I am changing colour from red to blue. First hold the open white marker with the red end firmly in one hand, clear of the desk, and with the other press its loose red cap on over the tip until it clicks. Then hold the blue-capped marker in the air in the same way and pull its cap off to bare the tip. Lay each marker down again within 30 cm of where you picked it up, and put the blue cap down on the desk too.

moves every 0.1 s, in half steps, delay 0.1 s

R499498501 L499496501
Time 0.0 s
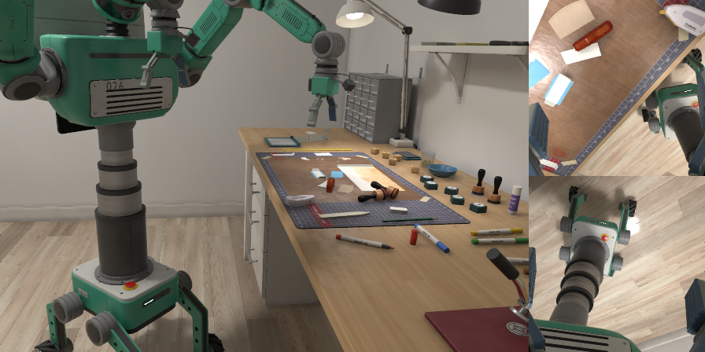C517 R442527523500600500443500418116e384461462 L546552555500600500443500418116e483460599

B503499501
B509497504
B519495507
L500500497 B529492511
B539489515
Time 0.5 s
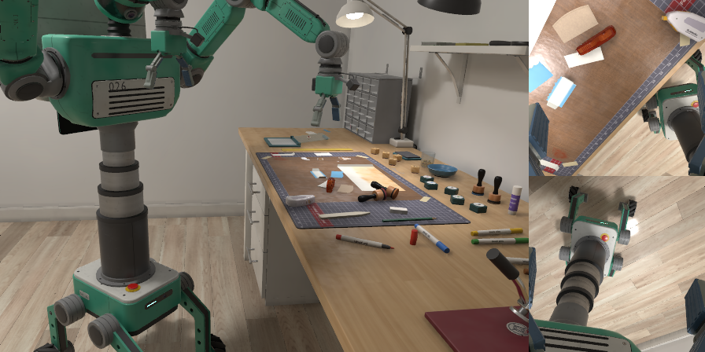C517 R446527521500600500445500417116e388461460 L550552554500600500444500417116e485460597

R499498496 B548487519
B555486521
B560484523
B564483525
B568482526
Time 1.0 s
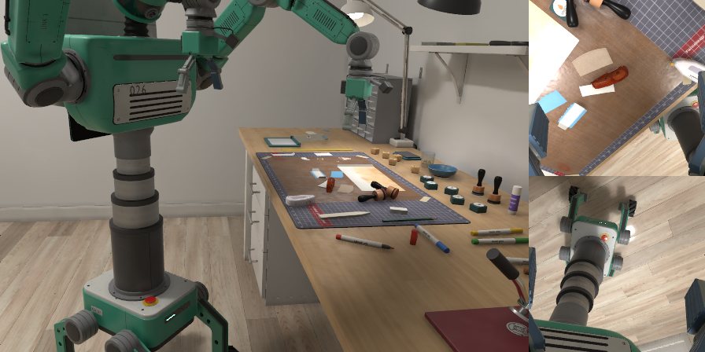C517 R472527502500600500452500412116e420461436 L573552543500600500452500413116e506460581

B570482527
B570482527
B569483526
B566483525
B561484524
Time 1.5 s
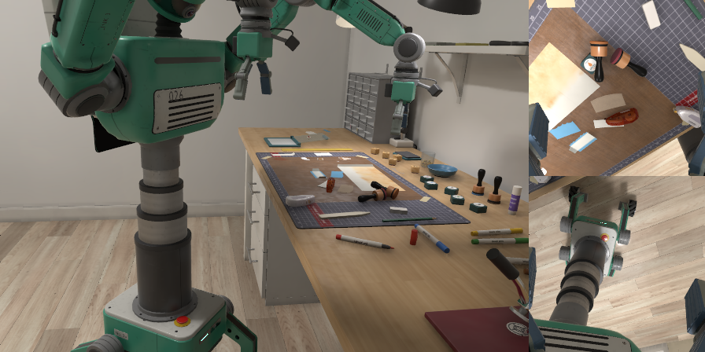C517 R504527483499600500460500408116e459461413 L601552534500600501460500408116e530460565

B555485522
B548487519
B540489515
B531492512
B522494508
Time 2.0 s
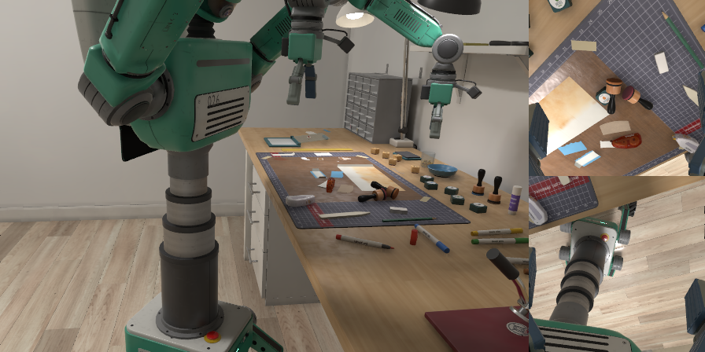C517 R526527472499600500466500406116e486461399 L619552529500600501466501406116e547459556

B511497504
hold
hold
hold
hold
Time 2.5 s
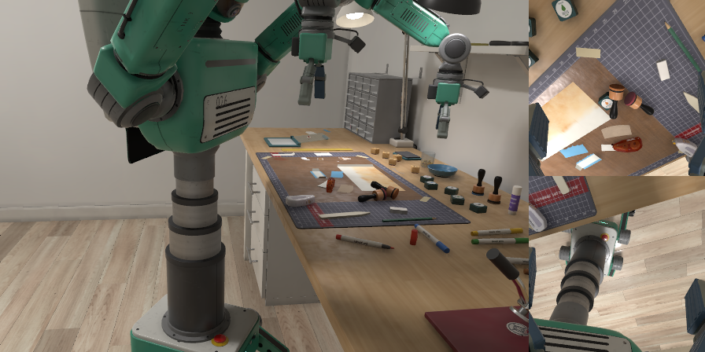C517 R528527472500600500467500406116e489461398 L621552529500600500467500406116e549459555

hold
hold
R498500501500500500460 L494498499500500500460
R509510499500498500460 L481502493500500500460
R525526499500494500460 L466508483500502500460
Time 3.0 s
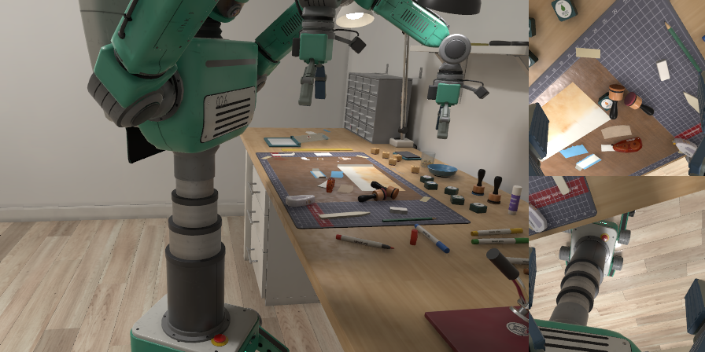C517 R529527472499600500467500406116e489461398 L621552529500600500467500406116e549460555

R545544496500488500500 L442514470
R561560495499486498460 L421520460500504500460
R567570494501484497460 L411524454500504500460
R570572495501484497464 L409526452500504500464
R571572494502482499500 L407526452500504500500
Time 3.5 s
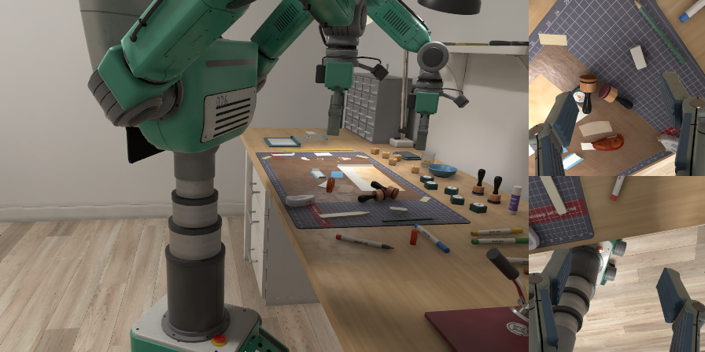C517 R545544470499600500479500402071e501472400 L602559519500600501464501407053e539454548

R572574495499482498500 L407524452498504501500
R572574495499482498500 L408526454498504501500e469492477
R571572496499484498500 L409526455500504500500e485494491
R572572495501484497500 L411526454500504500500e490498495
R572572495501482497500 L417522457498504501500e495500496
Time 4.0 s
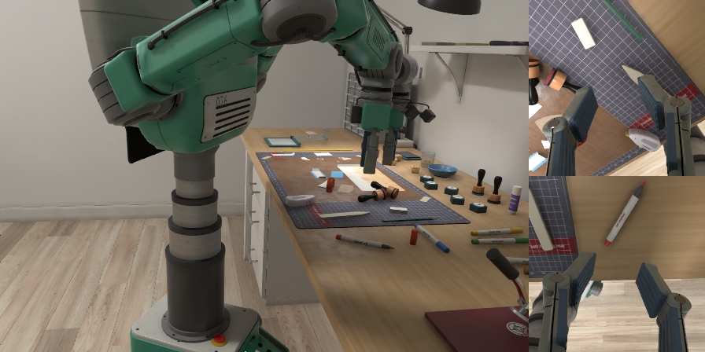C517 R561561469499600500492500400040e511483404 L580565507501600501461501408040e531451543

R573572497501482497500 L430518466499504503500e496504490
R576568498501484497500 L450510477e500502493
R580564496501484497500 L475504490e505504497
R577556495499486498500 L492500498e508504502
R563542496499488498500
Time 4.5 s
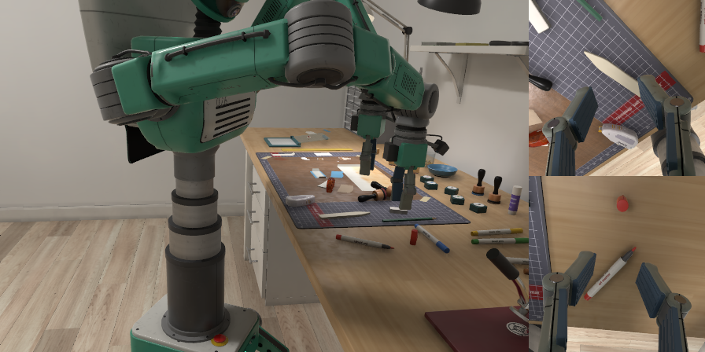C517 R583581467499600500509500400040e523502413 L568569501500600500459500409040e529451541

R544526499501492497500
R523510500500496496500
hold
hold
hold
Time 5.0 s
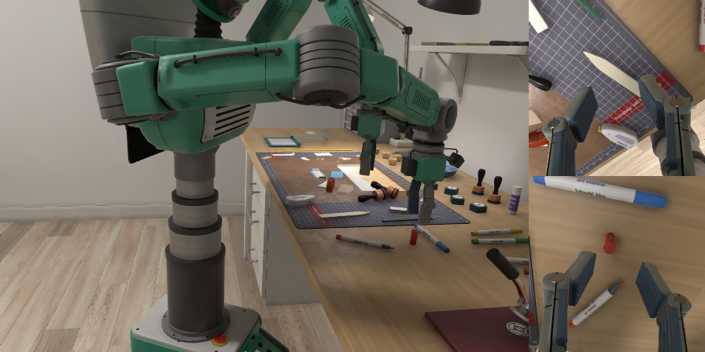C517 R589585467500600500512500401040e525506417 L568569501500600500459500409040e529451542

hold
hold
R498494501 L498496501
L497494502
R498494501
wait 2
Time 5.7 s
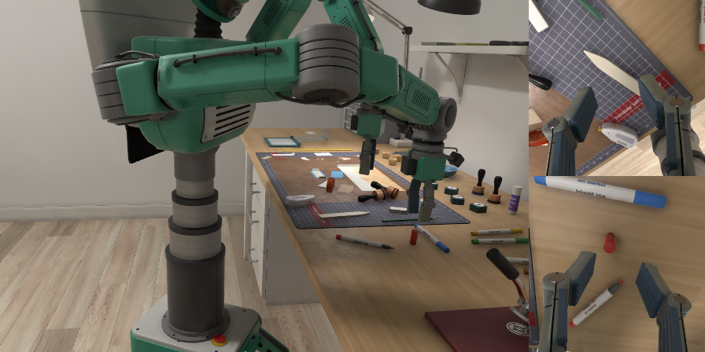C517 R589584467500600500512500401040e525506417 L567569501500600500459500409040e529450542

hold
R498512508
R498532515
R497552514
R498558508
R499546503
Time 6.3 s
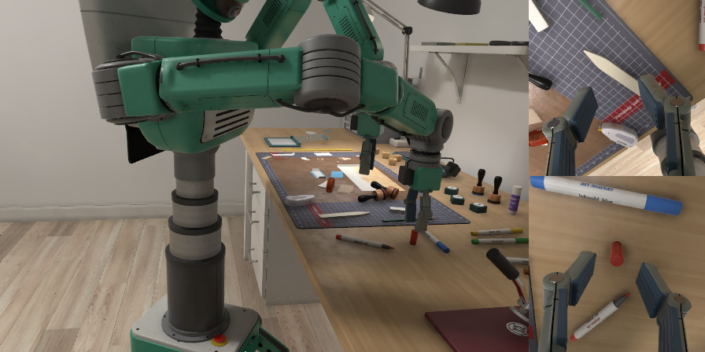C517 R589592469500600500512500401040e526510419 L567569501500600500459500409040e529450542

R498530501
hold
hold
R498496501
R497498499500500500460
hold
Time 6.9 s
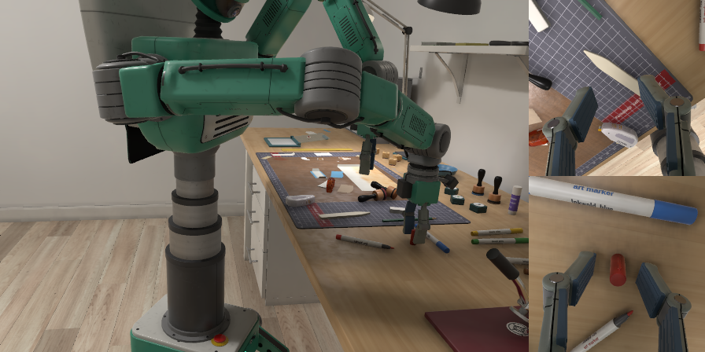C517 R590598469500600500512500401040e527514420 L567569501500600500459500409040e529450542

R498496501
R498496501
hold
hold
hold
hold
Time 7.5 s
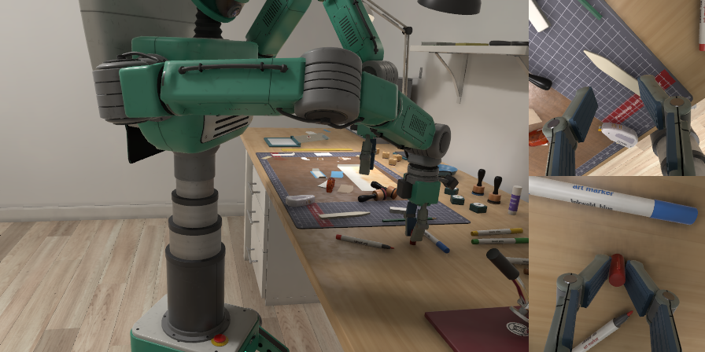C517 R590598469500600500512500401014e527514419 L567569501500600500459500409040e529450542

R498478501
R497458499
R489434493506502499500
R478426488509506499500
R483444487509506499500 Le525506517
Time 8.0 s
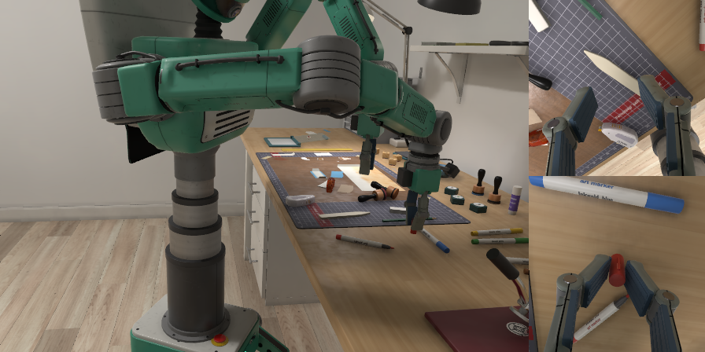C517 R588589468501600502511502401014e526510417 L568569501500600500459500409040e529450542

R492476495 L497498499e545508535
R498496501501500502500 Le557512547
Le558516549
Le559522550
Le559526550
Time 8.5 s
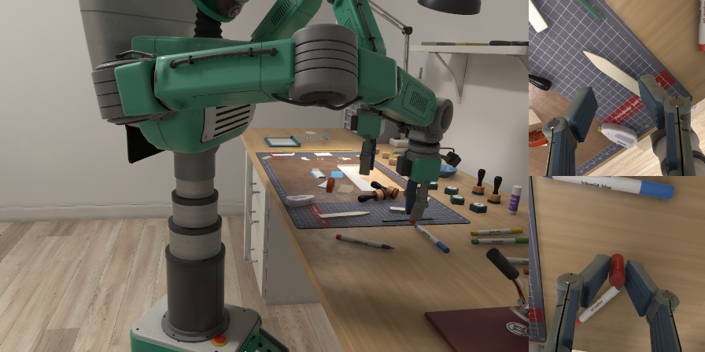C517 R587585467501600505509505401014e524506412 L567569501500600500459500409040e538452551

Le560532552
Le563540553
Le564546554
Le563554553
R493494497502500499500 L497498499e559558546
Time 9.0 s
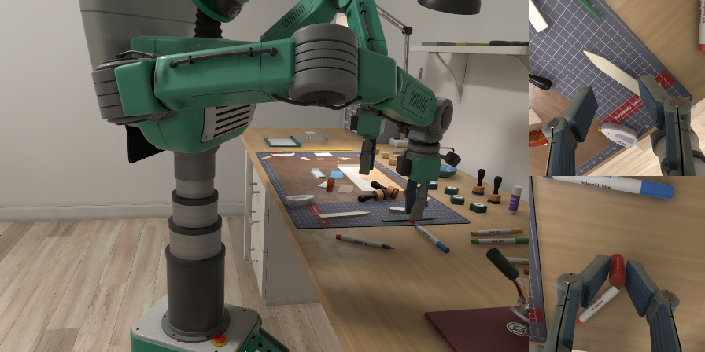C517 R587585467501600505509505401014e524506412 L567569501500600500459500409040e553460564

R471474480513508499500e476484454 L493504488e540546515
R447450460527516498500 L487512471e517528478
R430438447536520497500 L476524446e505524443
R424440441538522497500 L469534427e501530422
R426444442537522498500 L468540418499500498500e498534414
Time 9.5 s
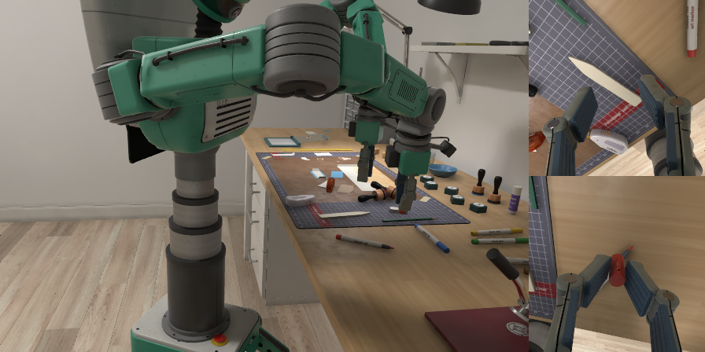C517 R576575460505597523499523403014e514502396 L565573494500600500459500409040e560469565

R426442445537522498500 L468542418499500498500e496540413
R425442447536522497500 L468540421e492544415
R425442447537522496500 L468538426e489544422
R429444450537520498500 L476528442e492538441
R433446452534520498500 L483518461e501536467
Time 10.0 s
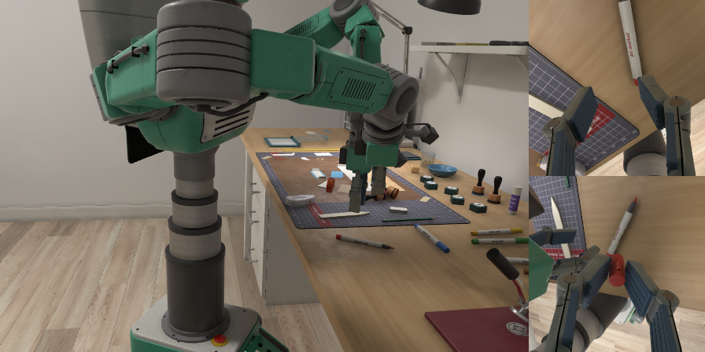C517 R556560444517583553481555419014e480504365 L556585471500600501459501409040e558480540

R447456464528516499500 L492508484e506524487
R462468476521510499500 Le504514495
R480482491
R493494500503502501500
hold
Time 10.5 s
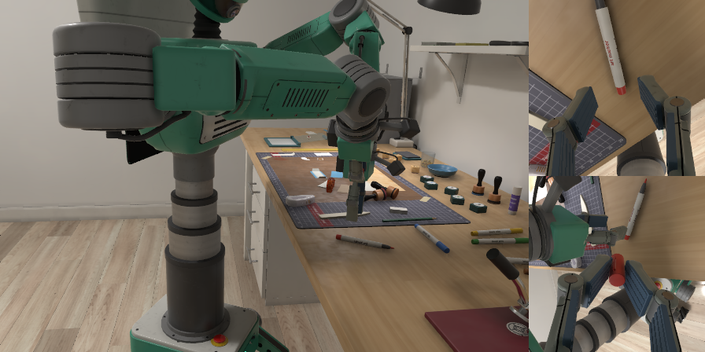C517 R548554438522574563475567430013e464508359 L555586469500600500459500409040e558482539

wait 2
R498496501
L502508499
L508526497
L511546495
L516560495
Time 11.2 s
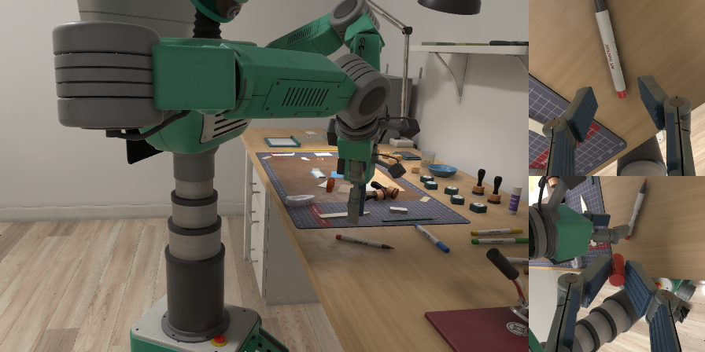C517 R548554438522574563475567430013e464508359 L557590469500600500459500409040e559486537

L514558496e511550479
L508540497e509538488
L503520501e504522491
Le501512494
hold
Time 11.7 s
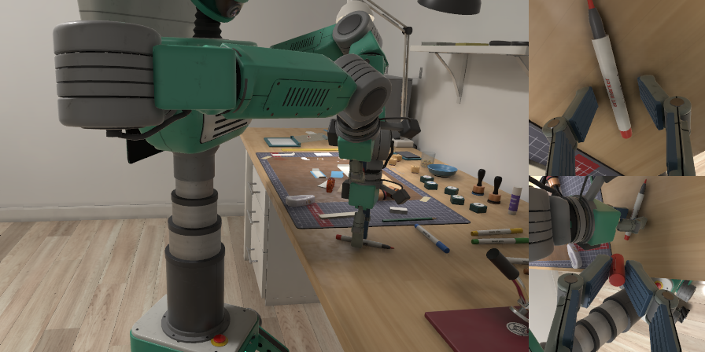C517 R548554438522574563475567430013e464508359 L559601467500600500459500409040e560493534

hold
L499496503500498500460
hold
hold
L498498501
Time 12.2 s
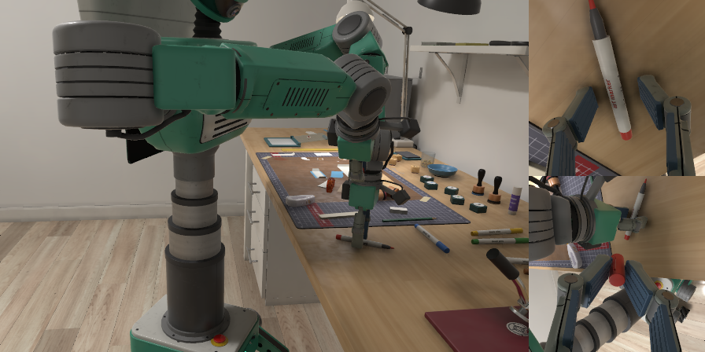C517 R548554438522574563475567430013e464508359 L559601467500600500459500409034e560493534

hold
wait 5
L499496506
hold
hold
hold
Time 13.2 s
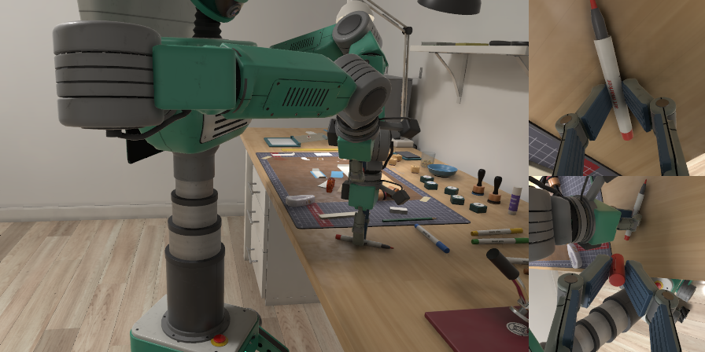C517 R548554438522574563475567430013e464508359 L559601468500600500459500409012e560493534

L498476501499502498500
L498456501496506498500
L501444502488522496500
L500450504480540491500e512472542
L502460503475552490500
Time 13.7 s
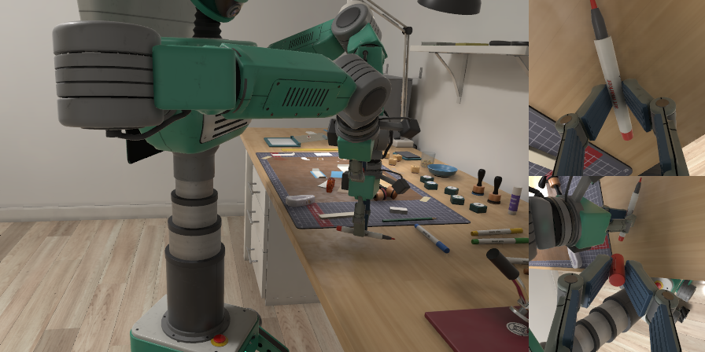C517 R548554438522574563475567430013e464508359 L559594467502600496453498412012e560487537

L499466503474554488500
L499470503474552488500
L499472503474552488500
L500474504473554491500e529510558
L500476504473554491500e533520562
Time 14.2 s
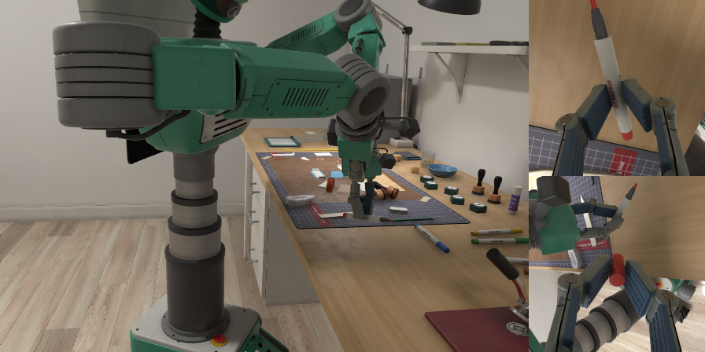C517 R548554438522574563475567430013e464508359 L559586468505596472418488444012e563481550

L499476503473552491500e533528562
L499476503474552488500e532534560
L499476503474552488500e534546563
R499498506 L498476504474554488500e535558568
R504502514 L498476504472554489500e534572566
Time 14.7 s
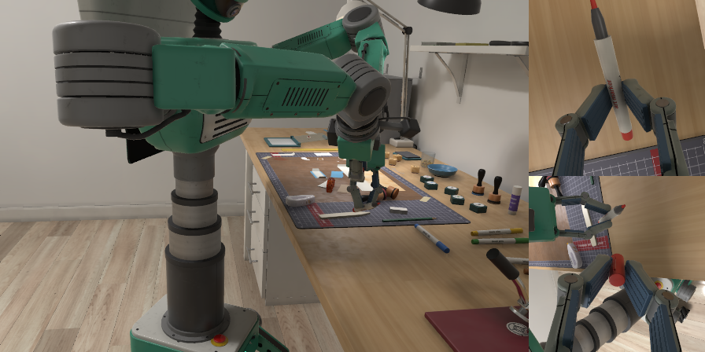C517 R548554438522574563475567430013e464508359 L560580468495587451401489491012e571487566

R509504525 L499476506475550490500e531580565
R514510538 L500480504479540492500
R518516548501500497500 L499486503484530493500
R514518541 L497492502491516496500
R508514528
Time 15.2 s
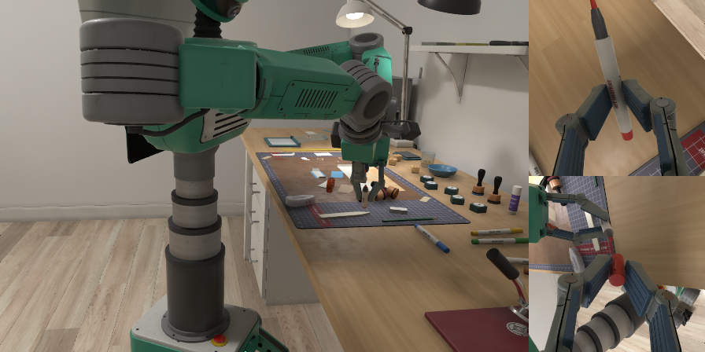C517 R551556445522574563475567430013e471508361 L560576468480577439405499531012e577503580

R502508515 L497496502500502500500
hold
hold
hold
R502498511498498501500
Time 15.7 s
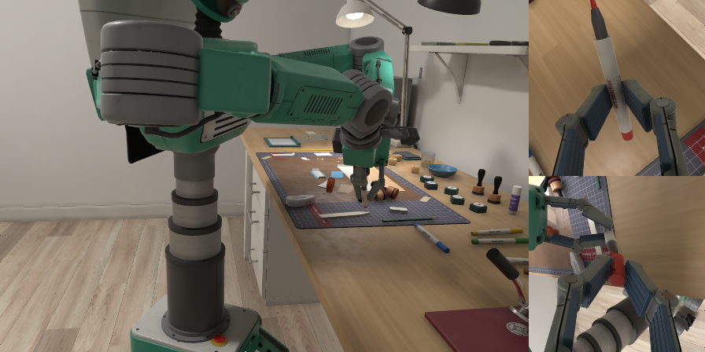C517 R552559448523574563475567430013e474508362 L560575468478576439406500534012e578505581

R506502517497498502500
R507506519
R503506517
R500504512
R500504507
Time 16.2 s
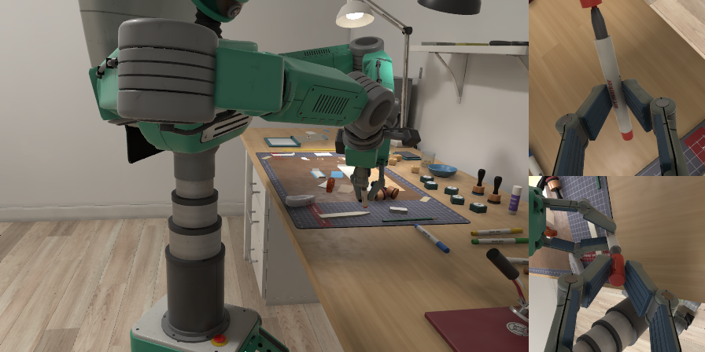C517 R554561452522575562475566429013e478508364 L560575468478576439406500534012e578505581

hold
R499502503
R498502504
R498502504
R498502504506500499500
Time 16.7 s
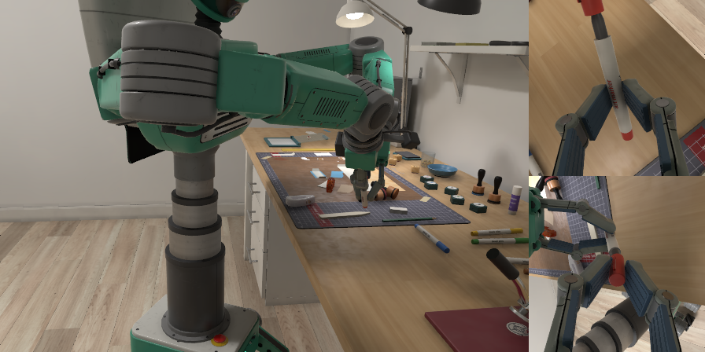C517 R554562452522575563475566429013e478508364 L560576468478577439406500534012e578505581

R499502506514500496500
R500502504517500494500
R500502504516500492500
R499500503511500495500
hold
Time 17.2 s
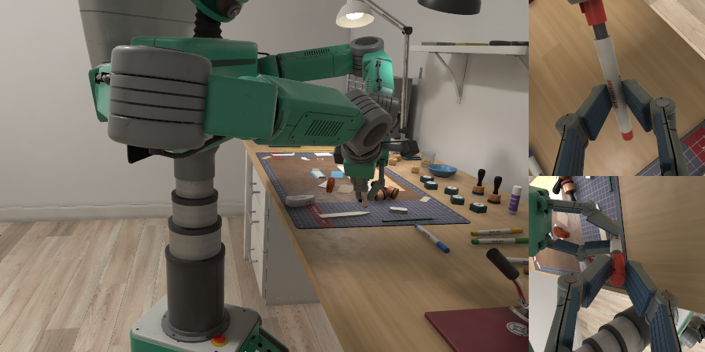C517 R554563452525566571478575437013e475514362 L560575468478576439406500534012e578505581

hold
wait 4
R499498506
hold
hold
hold
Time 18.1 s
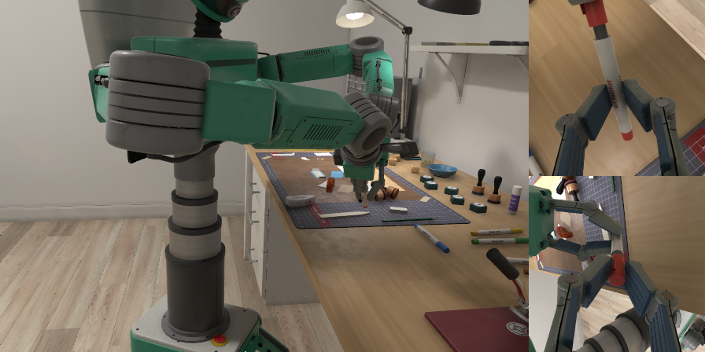C517 R554563453525565571478576438013e475515362 L560575468478576439406500534012e578505581

R501502509
R504506514
R504510518
R504510518
R503512520
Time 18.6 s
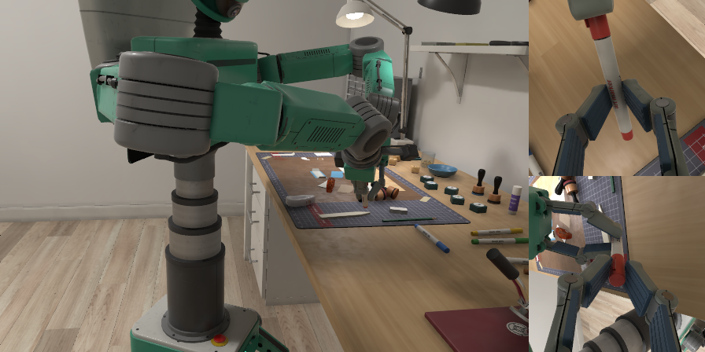C517 R555565455525566571478575438013e477515362 L560576469478576439406500534012e578505581

R504514521
hold
hold
hold
R496496500
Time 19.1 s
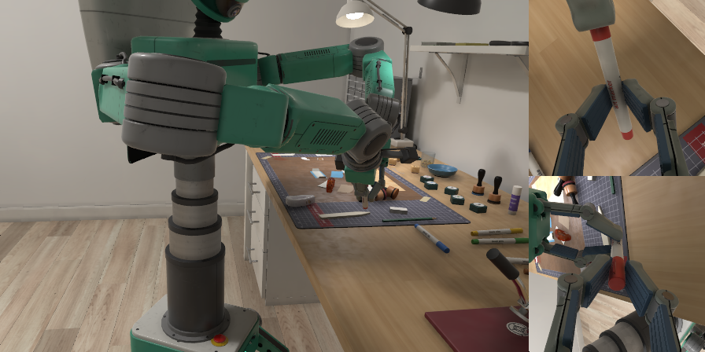C517 R555566456525566571478576438013e479515363 L560576469478577440406500534012e578505582

R493488493
R494490494500500500500
hold
R498496501
hold
R498496501500500500527
hold
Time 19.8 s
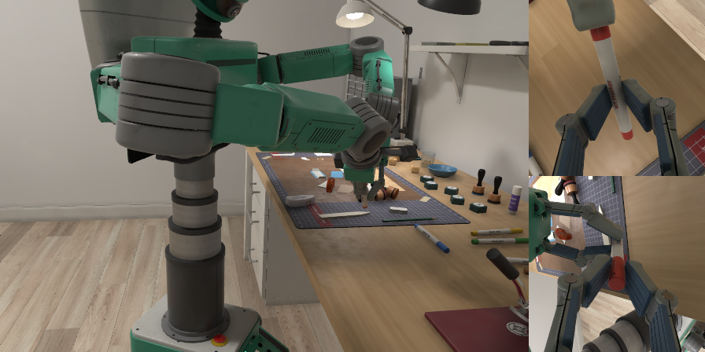C517 R555565455525565571478576438013e477515363 L559575468478576439406500534012e578505581

hold
hold
hold
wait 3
R494484490
R491472475 L498498501502500499500
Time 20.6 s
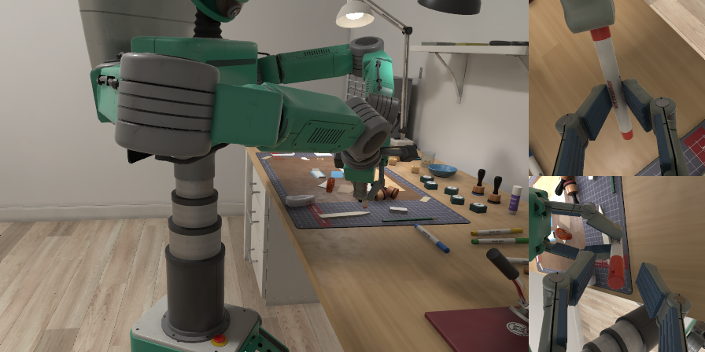C517 R555565455525565572478576438040e477515363 L560575468478576439406500534012e578505581

R506456456 L497506499511500495500
R526450446 L497518499523500491500
R553452446502500499500 L499532498537500487500
R570460454 L496542498551498483500
R564470467502500499500 L496548498557498479500e468470379
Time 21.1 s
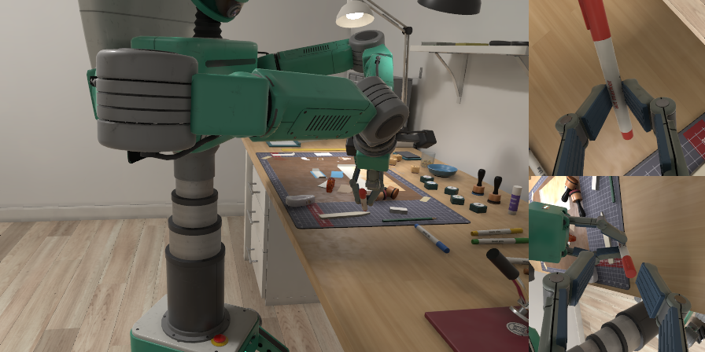C517 R561555442525565572479576439040e475514362 L559581468483588455406500534012e575497566

R546478479 L496550498557500479500
R521488492 L497558499554500481500
L497564499546500483500
L497560502528500488500
L498548504
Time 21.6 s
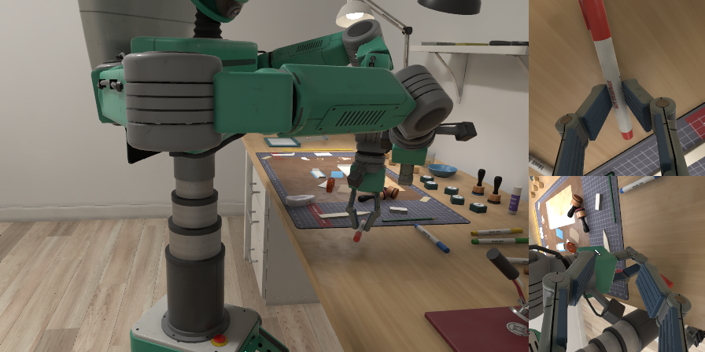C517 R570551438525564572479577439040e479514364 L559596467499600500406499533012e565499539

L500526504
Le504516500
hold
hold
L499498503500500500528
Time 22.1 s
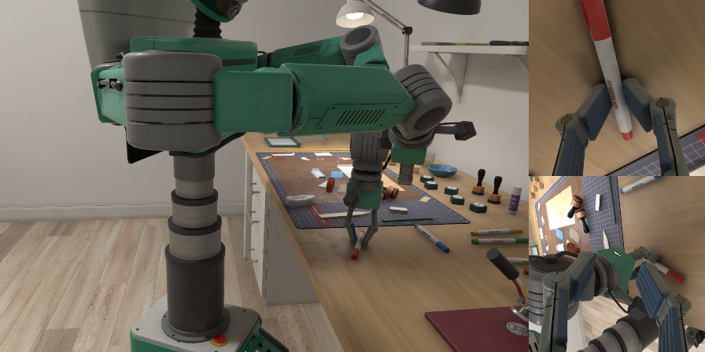C517 R570551438526564572479577439040e479514364 L559601467501600501406500533012e565501538

hold
hold
hold
hold
hold
L498494501
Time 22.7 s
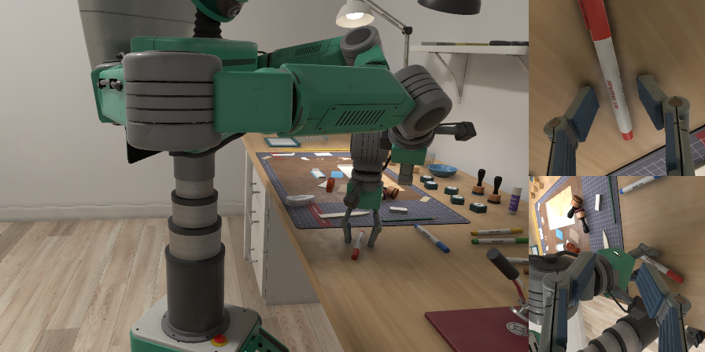C517 R570551438526564572479577439040e479514364 L559601467501600501406500533040e565501538

L498478501
L502458503500498500500
L521438511500492500500
L546432521498484501500e511476538
L574448532498476501500e519490547
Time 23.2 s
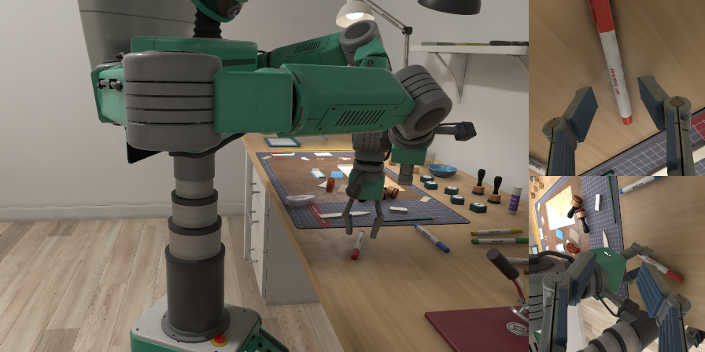C517 R570551438526564572479577439040e479514363 L560594467501600501405500531040e565496540

L592474539498470501500e523506545
L602490543500466500500e520514537
L602492543500464500500e518518533
L599492542500464500500
L595490540499468498500
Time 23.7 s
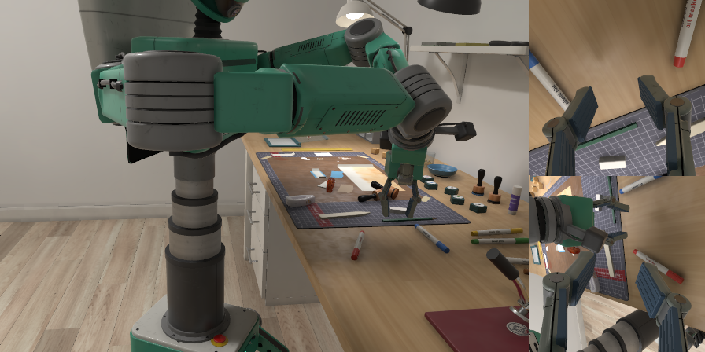C517 R570551438526564572479577439040e479514364 L584587476500600500400500505040e570496552

L577492533499474498500
L554494523499482498500
L527496514500490500500
hold
hold
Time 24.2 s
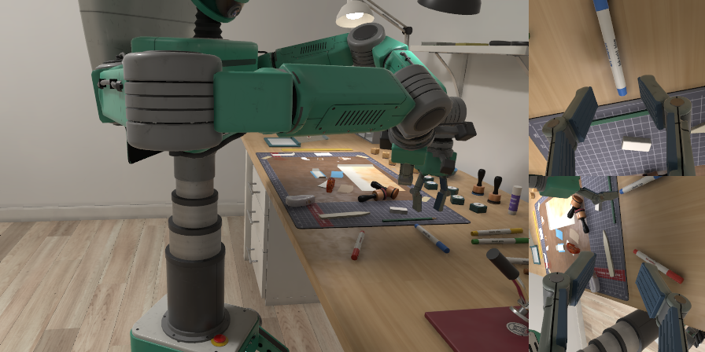C517 R570551438526564572479577439040e479514363 L601586483500600500401499484040e572498557

hold
hold
L498516497
L498536489
L499556484e503552475
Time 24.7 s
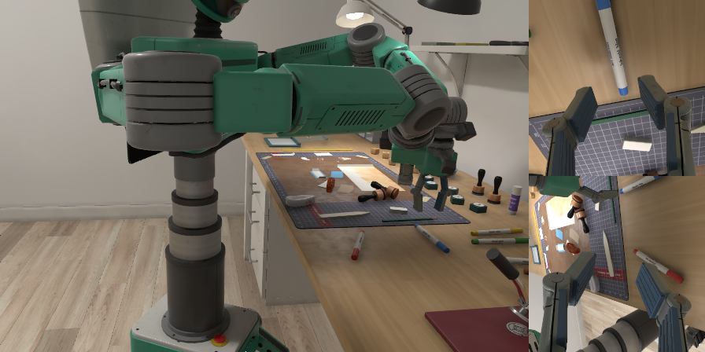C517 R570551438526564572479577439040e479514363 L601587483500600500401500484040e572498556

L501560483
L500552488
L500530496
L498512501
hold
